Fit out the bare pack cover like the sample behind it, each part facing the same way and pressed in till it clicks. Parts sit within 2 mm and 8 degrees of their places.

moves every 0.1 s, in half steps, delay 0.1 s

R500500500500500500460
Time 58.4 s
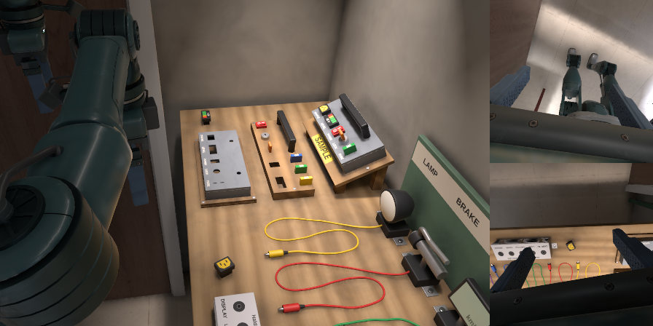C538 R459602370499600501466499594110e466556295 L411592416500600500534500406110e368551477

R508508500500504500460
R519522504500512500460
R536542506500530500460
R553558508500548500466
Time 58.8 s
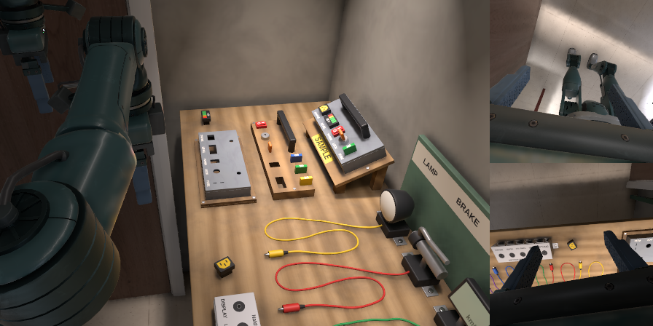C538 R463607370499600500477499597079e466559295 L411592416500600500534500406110e368551477

R564570510500564500500
R568574511500576498500
R568574511500582498500
R566574510502584498500
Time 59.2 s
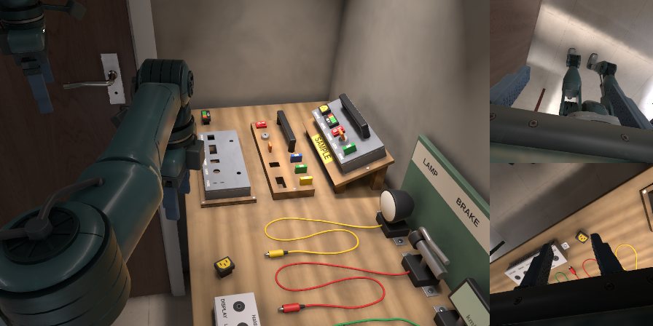C538 R477622373499600500531500595054e467566298 L411592416500600500534500406110e368551477

R566578510502580498500
R564580510500576500500
R554576510500562500500
R539566508502544498500
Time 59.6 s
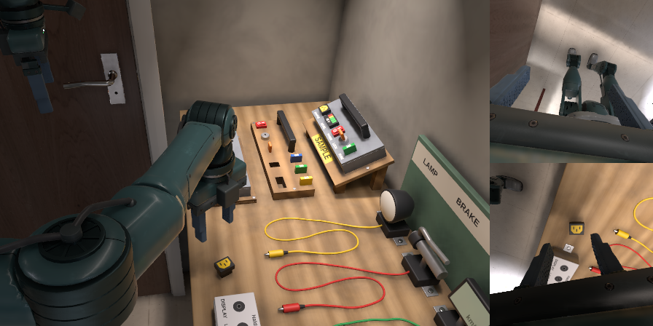C538 R490640375499600499576501565054e466575305 L411592416500600500534500406110e368551477

R521546503502524498500
R508526500
R502512502500502500500
hold
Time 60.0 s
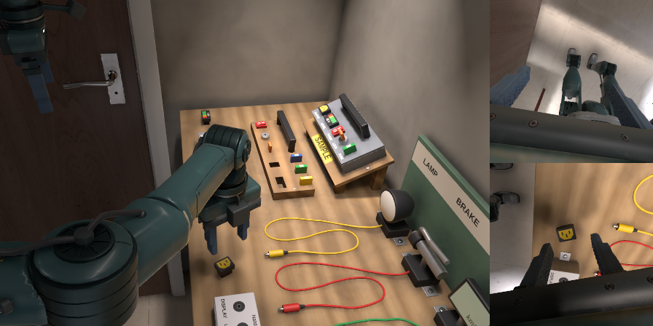C538 R493647376500600500583500556054e465579307 L411592416500600500534500406110e368551477

hold
R498502498
R493520489
R490542484
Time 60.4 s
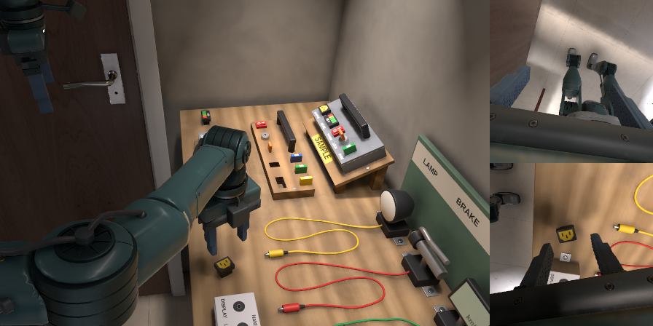C538 R493648375500600500583500556054e465579306 L411592416500600500534500406110e368551477

R493552487
R497550495
R498538498
R500526500
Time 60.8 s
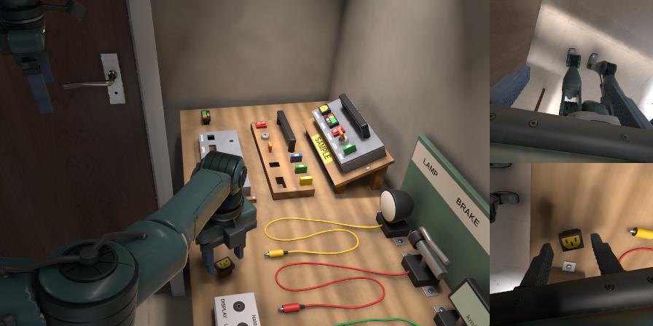C538 R491659373499600500583501556054e465585305 L411592416500600500534500406110e368551477

R502514500
R500504500
hold
hold
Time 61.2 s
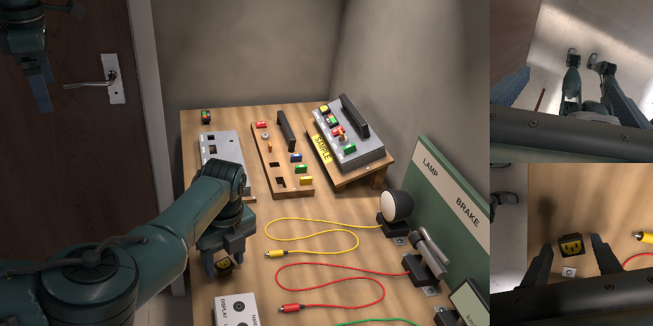C538 R491660373500600500583500556054e464585306 L411592416500600500534500406110e368551477

R500500500500500498460
R500500500500500498460
R500500500500500500460
R502500500500500500460
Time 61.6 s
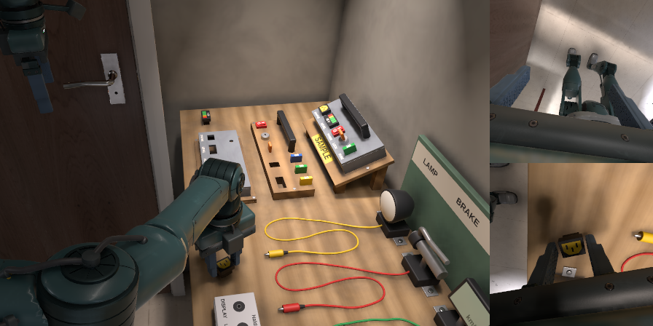C538 R491660373500600500583500556032e464585306 L411592416500600500534500406110e368551477

hold
R500500500
R500498500
R500490500
R500478498
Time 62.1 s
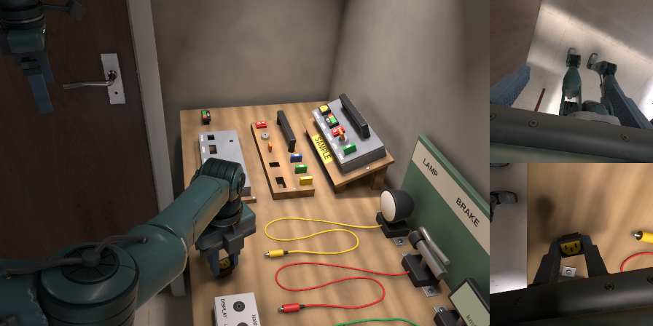C538 R492660373500600500583500556031e464585306 L411592416500600500534500406110e368551477

R499450494
R499428486500498502500
R498420464500496502500
R497426439
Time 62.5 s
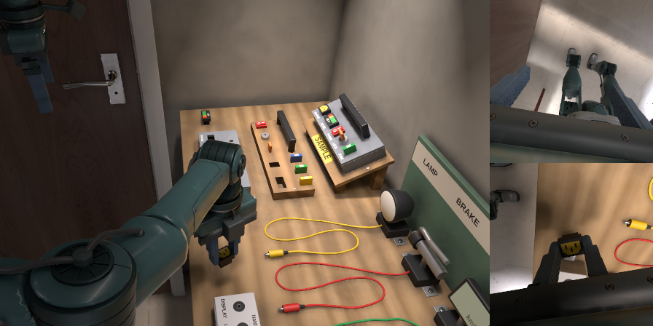C538 R492646369500600500582500557031e466578299 L411592416500600500534500406110e368551477

R496448417500496500500
R495468405498496502500
R495486398498496502500e485484405
R495498398e479488408
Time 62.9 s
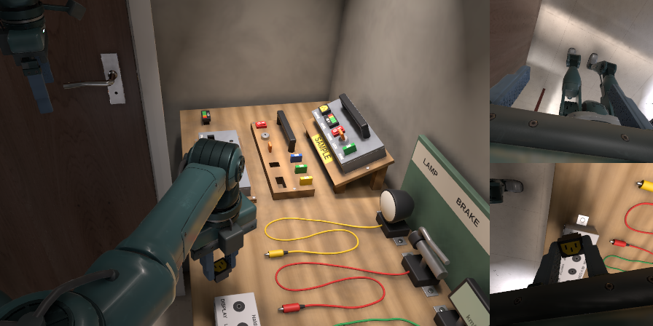C538 R491638349500600500580500559031e465573279 L411591416500600500534500406110e368551477

R495504398500496500500
R497508404
R498512427
R498516453498498502500
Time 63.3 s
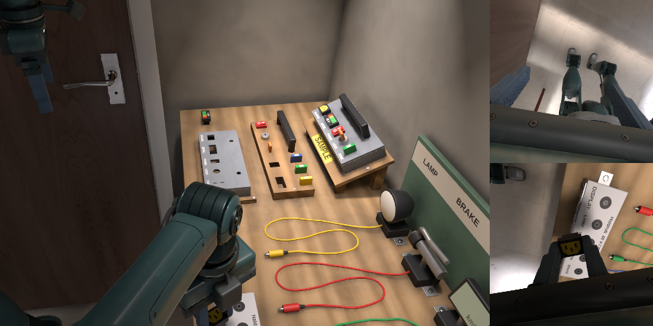C538 R490639329500600500579500561031e459572261 L411591416500600500534500406110e368551477

R499510478
hold
hold
hold
B501499503
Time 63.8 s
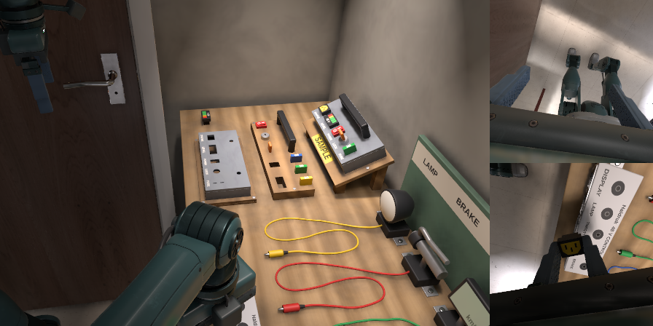C538 R490640326499600500579501562031e458573260 L411592416500600500534500406110e368551477

B503497513
B506494528
B509492542
B512490553
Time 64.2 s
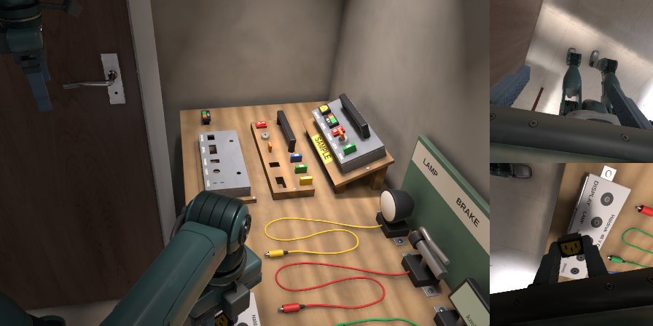C538 R494640335499600500574501567031e467573266 L408591419500600500541500409110e361551476

B514487562
B516486569
B517486572
B517486572
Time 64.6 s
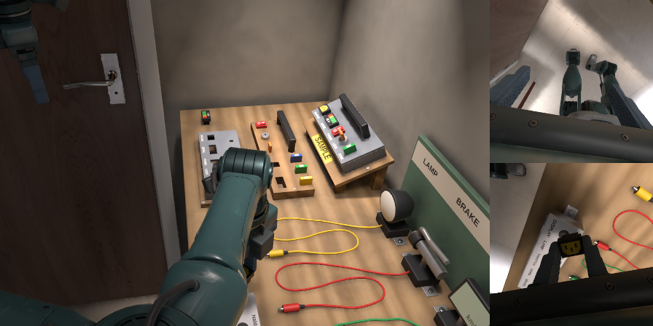C538 R502640360499600500559501581031e489573287 L401591425500600500559500419110e342551471

B516486569
B514487565
B512489556
B510491545
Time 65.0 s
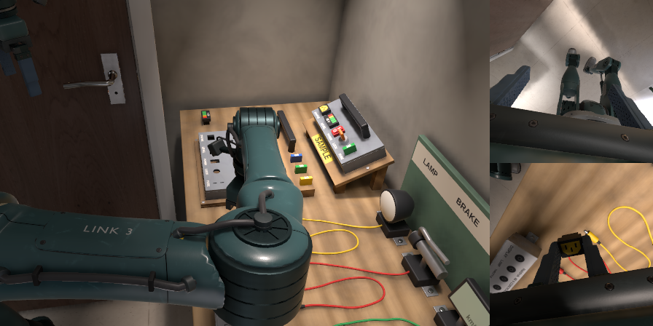C538 R504640385499600499542501591031e506573311 L392592429500600500574500433110e326551462

B507494532
B504497517
B502499508
B505499511
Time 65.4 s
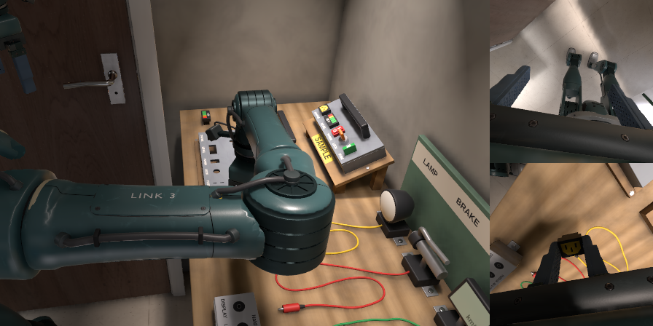C538 R504640394500600499535501594031e511573320 L389592430500600500578500438110e321551459

B510498525
R500502502 B516497540
B522497553
B526496562
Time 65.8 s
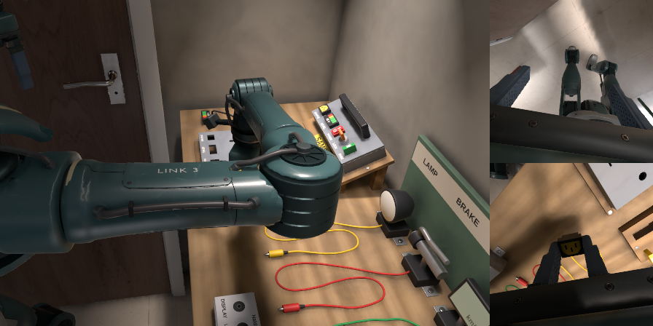C538 R502640412500600500525501597031e517573339 L384591435500600500585500447110e313551456

B528496568
B529496572
B530496572
B529496571
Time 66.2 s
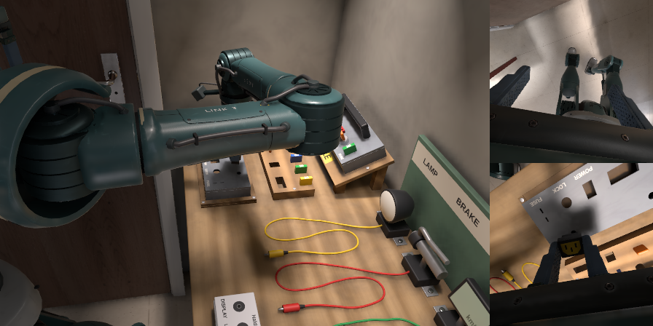C538 R493640445500600499504501600031e523573378 L373592442500600500594500466110e299551448

B526497565
B523497556
R500498498502500500500 B519497545
B513498533
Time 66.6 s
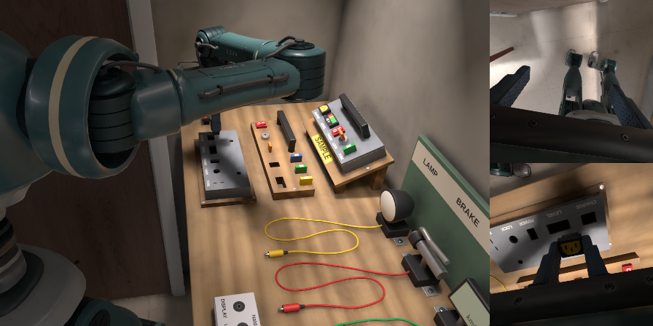C538 R480640471500600499486501599031e522573410 L363592447500600500599500483110e289551440

B507499519
hold
hold
hold
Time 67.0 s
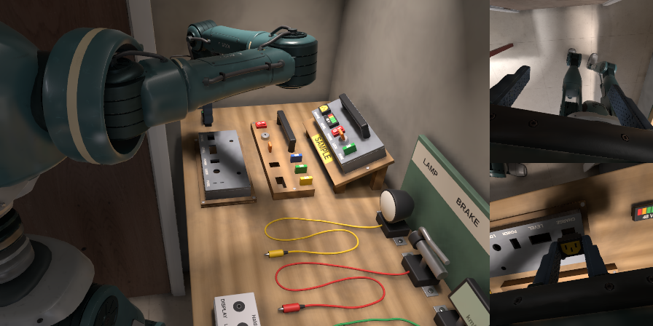C538 R477640475500600500483500598031e521573415 L361592448500600500599500486110e287551438

hold
hold
R502516500
R502532498
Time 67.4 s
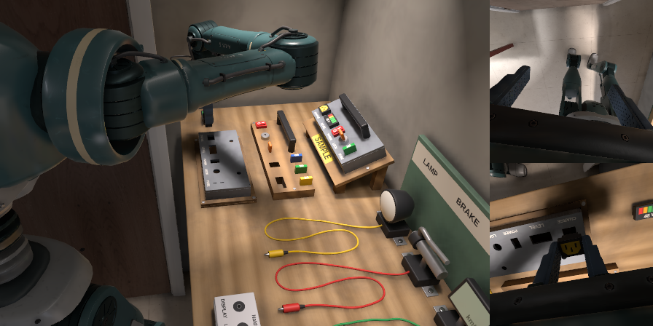C538 R478642475500600500483500598031e521573415 L361592448500600500599500486110e287551438

R502532498
R500522500500502500500
R500512500
R500504500500500500500
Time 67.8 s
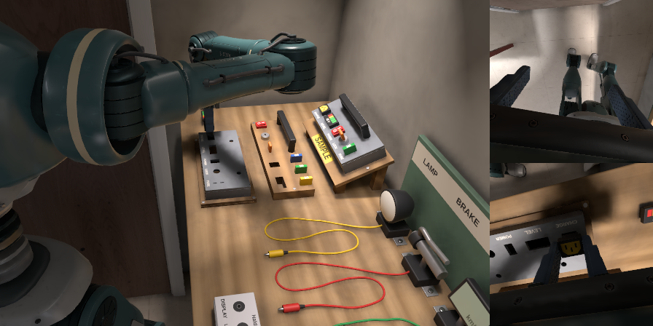C538 R478647475500600500484500599031e521576416 L361592448500600500599500486110e287551438

hold
hold
R503502497
R507506494
R505510497
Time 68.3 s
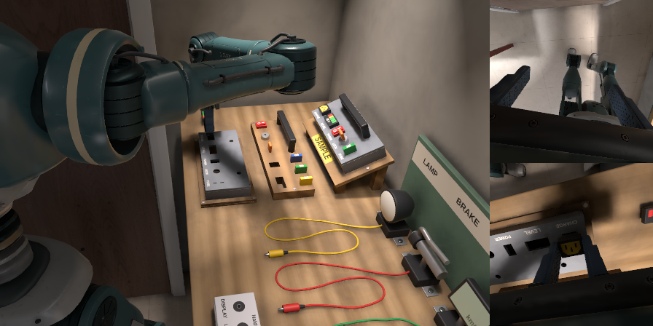C538 R478647475500600500483500599031e521576415 L361592448500600500599500486110e287551438

R502514500
R500516500
R500514500
R500508500
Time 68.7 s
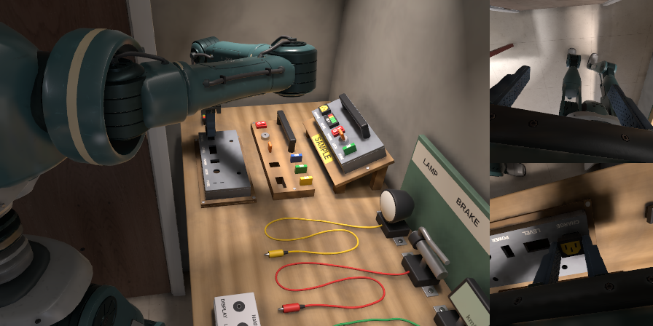C538 R479650474500600500483500599031e521577415 L361592448500600500599500486110e287551438

hold
hold
hold
R500508500
R500518500
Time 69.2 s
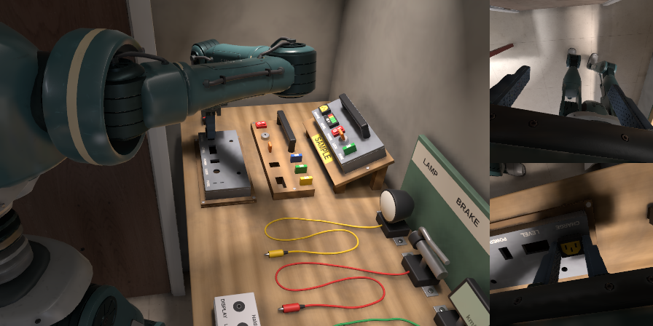C538 R479651474500600500483500599031e521577415 L361592448500600500599500486110e287551438

R500522500
R500520500
R500524500
R500530500
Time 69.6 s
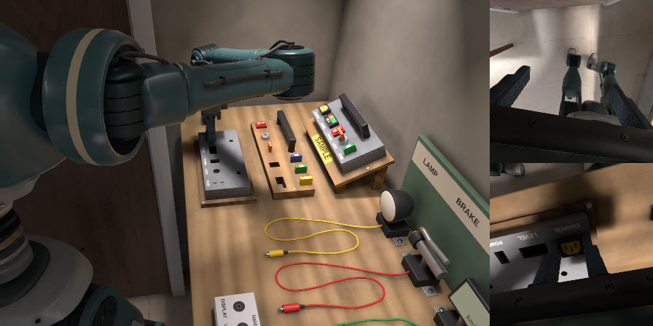C538 R479654474500600500483500599031e521578415 L361591447500600500599500486110e287551438

R500532500
R500530500
R500520500
R500508500
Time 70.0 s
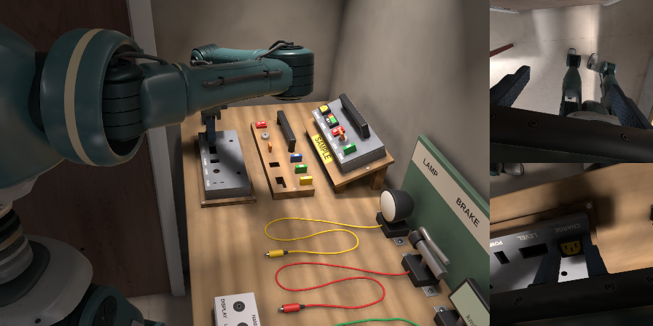C538 R479654474500600500483500599031e521579415 L361592447500600500599500486110e287552438

R500498500
R500492500
R500490498
hold
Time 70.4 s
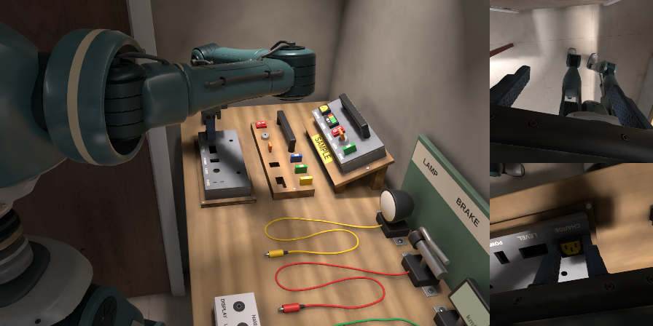C538 R479653474500600500483500599031e521578415 L361592448500600500599500486110e287552438

hold
hold
R500504500
R500508500
hold
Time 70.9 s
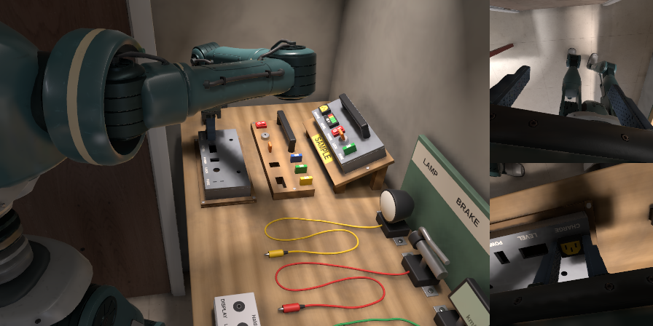C538 R479653474500600500483500599031e521578415 L361591448500600500599500486110e287551438

hold
R500500500498500500531
hold
hold
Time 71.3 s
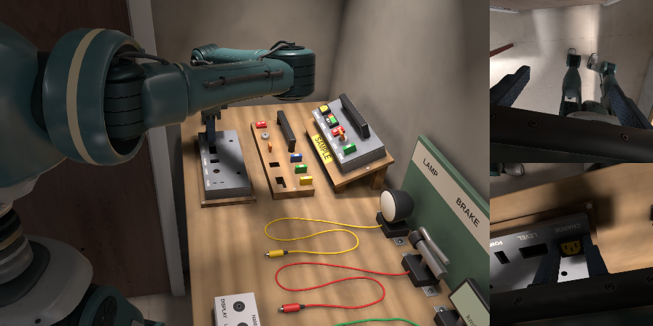C538 R479654474500600500483500599041e521578415 L361592448500600500599500486110e287551438

hold
hold
hold
R500498500
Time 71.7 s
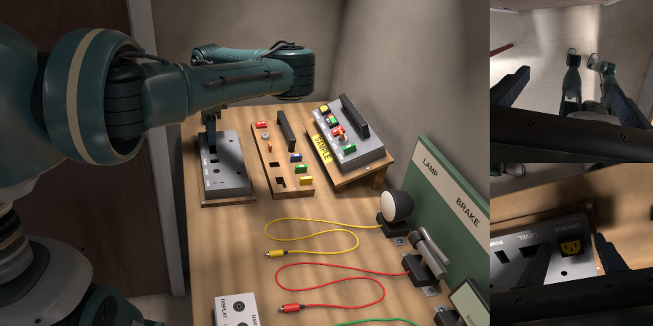C538 R479654474500600499483501599062e521578415 L361592448500600500599500486110e287551438

R500486500
R498474502500506500500
R496474517500534500500
R495480532500566500500
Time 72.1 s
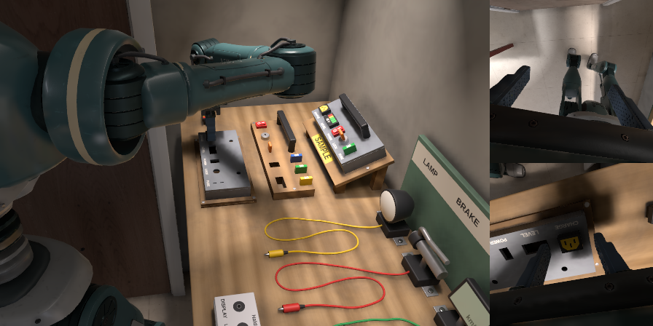C538 R478649476500600499494501600062e520577416 L361591447500600500599500486110e287551438

R493486543500584500500e480492529
R493494543502592500500
R492498539502594500500
R494498536500596500500
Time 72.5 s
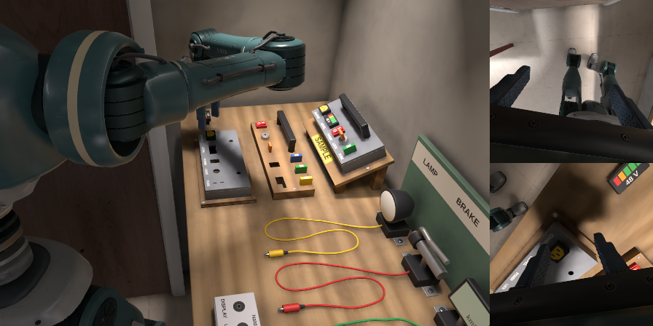C538 R477648485500600500558500582062e516577422 L361592448500600500599500486110e287552438

R495500534500596500500
R495502532502596500500
R495502532502596500500
R495500532500594500500
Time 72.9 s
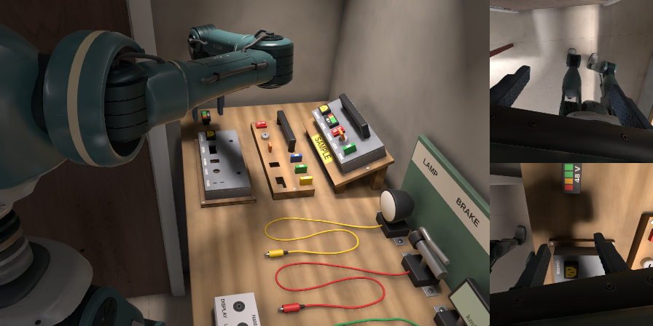C538 R475648492500600500597500523062e511578427 L361591448500600500599500486110e287552438

R495500532500594500500
R493500532502596500500
R493502534502596500500
R494502536500596500500
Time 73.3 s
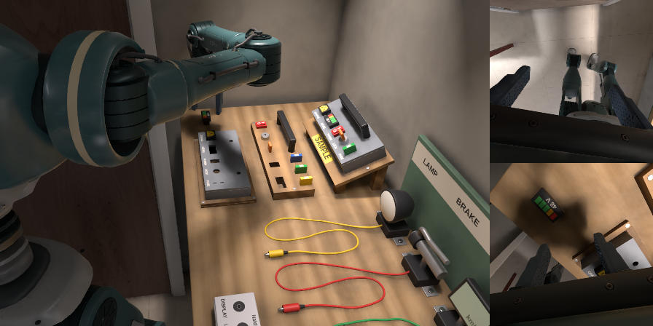C538 R474648499500600500588500453062e505580432 L361592448500600500599500486110e287552438

R494504538500596500500
R494506538500594500500
R493512541500588500500
R492518539500578500500
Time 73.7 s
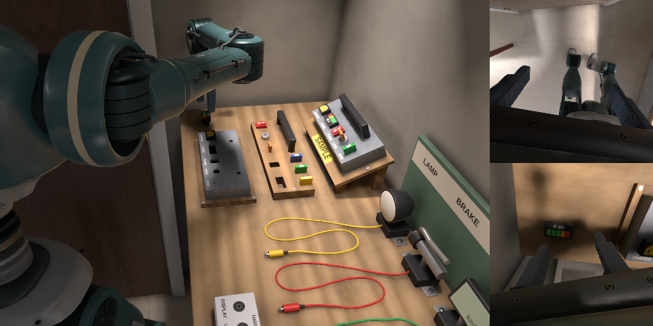C538 R473650508499600500536500407062e496582438 L361592448500600500599500486110e287552438

R495518524502546498500
R500514508
R502508500500502500500
hold
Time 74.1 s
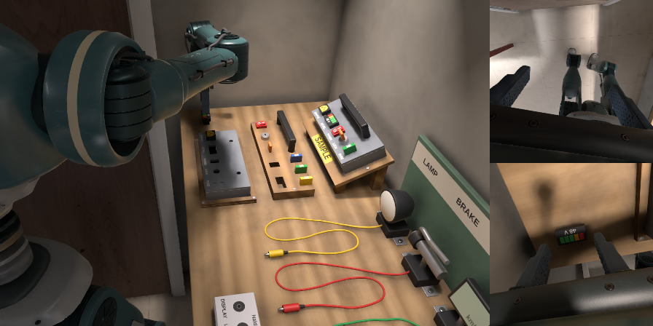C538 R472653511500600500516500401062e492583440 L361592448500600500599500486110e287552438

hold
R500512500
R500526502
R500532502
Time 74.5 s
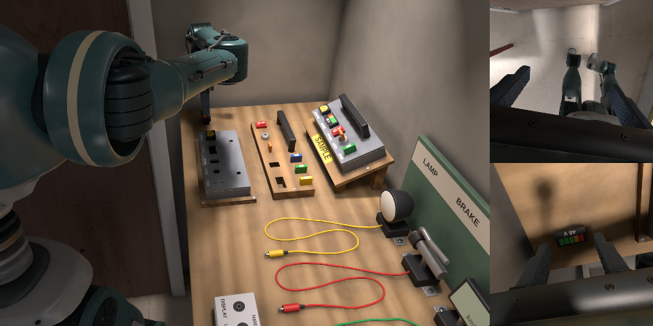C538 R472656511500600500516500401062e491585440 L361592448500600500599500486110e287552438

R500530500
R502524500
R502516500
R500506500
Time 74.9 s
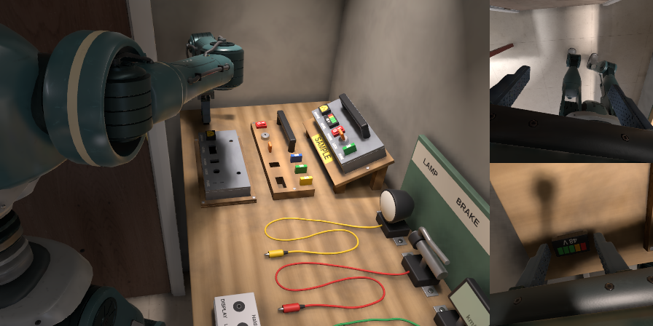C538 R472661511500600500516500401062e489587440 L361592448500600500599500486110e287552438

hold
hold
R500500500500500500460
R500500500500500500460
R500500500500500500460
